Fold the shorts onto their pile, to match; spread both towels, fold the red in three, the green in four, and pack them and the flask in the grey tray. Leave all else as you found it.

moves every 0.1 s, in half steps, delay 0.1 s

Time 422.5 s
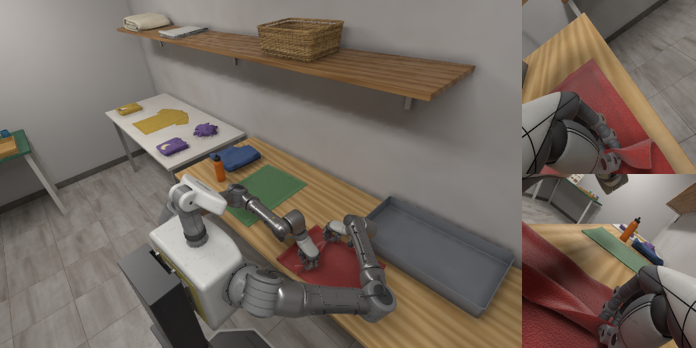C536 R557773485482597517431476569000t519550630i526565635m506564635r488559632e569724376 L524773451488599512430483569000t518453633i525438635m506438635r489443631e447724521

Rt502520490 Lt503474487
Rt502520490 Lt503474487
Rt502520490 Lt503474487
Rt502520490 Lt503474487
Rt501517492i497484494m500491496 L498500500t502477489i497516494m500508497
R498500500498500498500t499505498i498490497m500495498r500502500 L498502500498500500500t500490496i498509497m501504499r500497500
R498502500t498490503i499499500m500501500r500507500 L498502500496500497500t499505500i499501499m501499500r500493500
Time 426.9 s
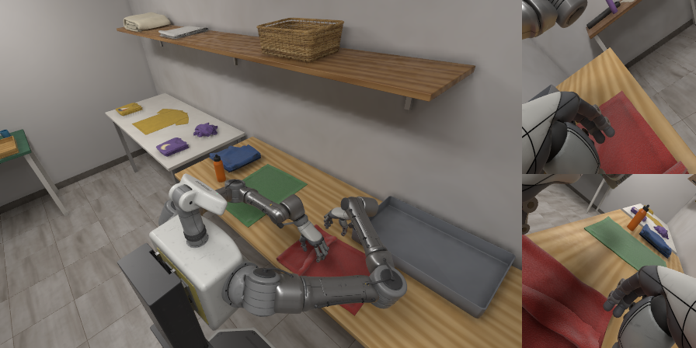C536 R562753482497600503429496571059t513514634i525589636m506590636r489590632e574707378 L530753450503600497429504570057t513484634i525412635m507410635r488411631e444719524

R485518518502500500500t500507500i500496500m500498500r500494500 L492520525t500498500i500502500m500502500r500506500
R487520516t500499500i500499500m500499500r500499500 L492522523t500500501i500501500m500501500r500501500
R487520516t500501500i500498500m500497500r500498500 L493520521t500497500i500504500m500503500r500502500
R488520514t501503500i500495500m500495500r500496500 L493522519498500498500t500498500i500504500m500504500r500504500
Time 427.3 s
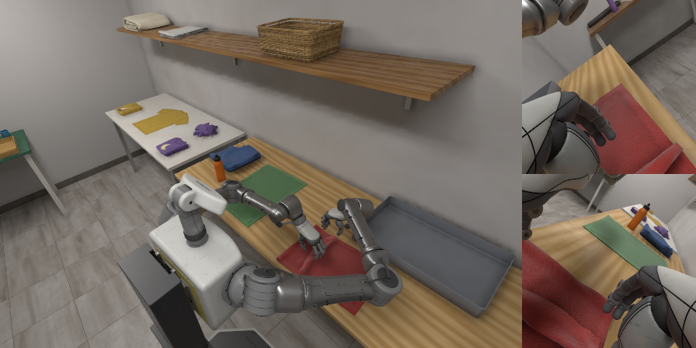C536 R559758486496600504429495571053t513518634i525586636m506587636r489586632e573710382 L529758455503600496429505570048t514480634i525416635m507415635r488416631e440721526

R486522514502500500500m500495500r500495500 L493522519t501496500i500505500m500505500
R488522512t501504500i500495500m500494500r500495500 L493522517t501496500i500504500m500505500r500505500
R488522512t501504500i500494500m500494500r500494500 L493522515i500505500m500504500r500505500
R488524510500500502500t501504500i500494500m500494500r500494500 L492522515t501497500i500504500m500504500r500505500
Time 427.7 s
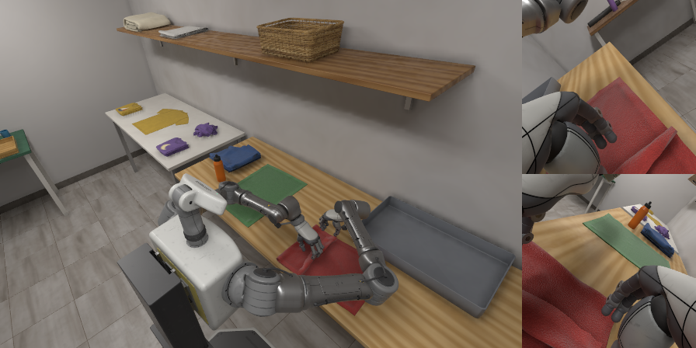C536 R557762489496600504429494571045t514520634i525581636m506581636r489581632e571713384 L528762459504600496429506570040t514477634i525421635m506420635r488420632e436723527

R488524510t501504500i500494500m500494500r500494500 L490524513500500498500t501497500i500505500m500504500r500505500
R491524509502500500500t501504500i500495500m500495500r500495500 L490524511498500498500t501497500i500504500m500504500r500505500
R491522509t501504500i500495500m500495500r500495500 L491524509t501496500i500505500m500504500r500505500
R491524509502500500500t501504500i500496500m500496500r500496500 L491524509i500504500m500504500r500504500
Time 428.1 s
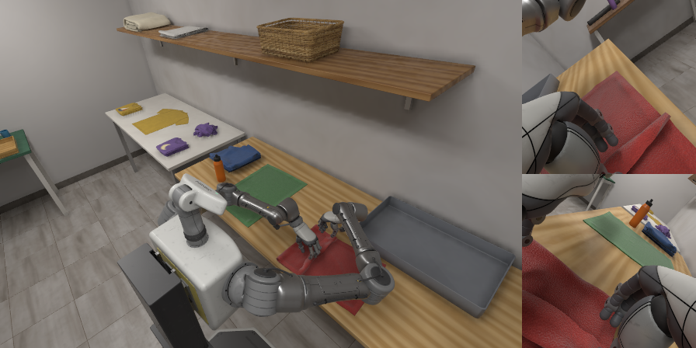C536 R555768491495600504429493570032t514525634i525573636m506574636r489574632e570716387 L527768462505600495429507570031t515474634i525427635m506425635r488426631e432726527

R491524507502500502500t501504500i500495500m500495500r500496500 L491526507498500498500t501496500i500504500m500504500r500504500
R493528505t501504500r500497500 L493528507t501496500i500503500m500504500r500503500
R493528503502500500500t501504500e493512507 L493528505498500498500m500504500
R496522501502500500500t501504500 L496524501m500501500r500502500
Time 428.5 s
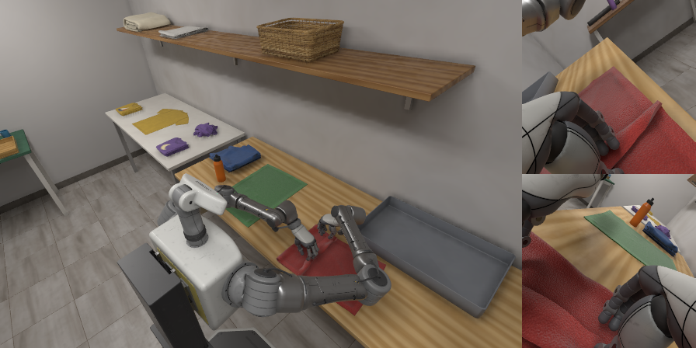C536 R554773493494600505429492570022t515529634i525568636m506568636r489569632e568720388 L525773464506600494429509570022t515469634i525432635m506430635r489431631e429729527

R498516500t500504499i500496499m500498499r500496500 L498518500t500492498i500505498m500502499r500504500
R498512498t500501500i500500499m500500499r500499500 Lt501484495i499510497m500504498r500505500
Rt500501500i500499500m500499500 L498508500t502479493i499512496m500505498
Rt500506499i500498500m500499500r500497500 Lt501484494
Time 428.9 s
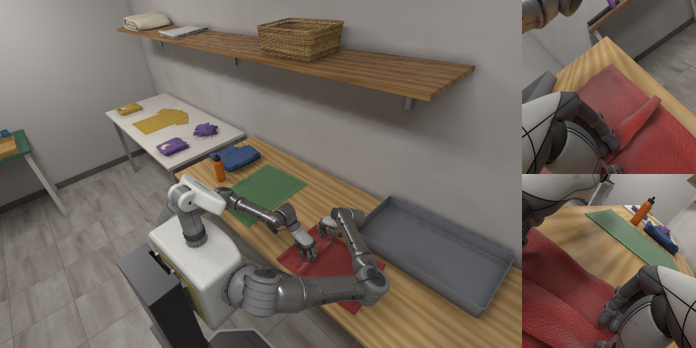C536 R554776493494600506429491570017t516532634i525565635m506566635r489566632e567720388 L525776464507600494430509570012t516463633i525436634m506433634r489435632e428731526

Rt501511497i499494498m500497499r500494500 Lt499493498m500503500r500502500
Rt501515496i499492497m500496498 Lt498499500i499504499r500502500
Rt501510497i499495498m500497499 Lt498502501i499503500m500501501r500502500
Rt500504499i500498500 Lt498504502i500501501m500500501r500503500
